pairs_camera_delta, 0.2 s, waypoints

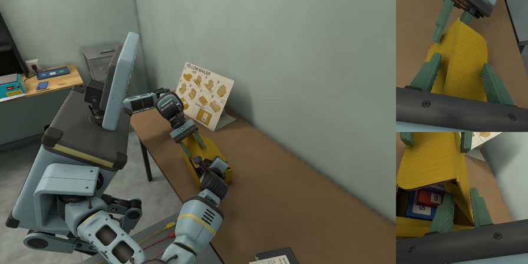R 64 120 949, 6 -28 96, 57 -78 -27, 25. L -5 77 972, 55 82 -18, -83 56 2, 60. Base. Camera 783, -3 -81 -59

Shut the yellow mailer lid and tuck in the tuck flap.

R: position x=-1 y=+1 z=+0 rotation rx=+1.3 ry=+0.1 rz=+0.7 grip=+35 | L: position x=+1 y=+1 z=+1 rotation rx=+0.1 ry=-0.2 rz=-0.1 grip=-1 | base forward=+0 left=+0 turn_left=+0.0
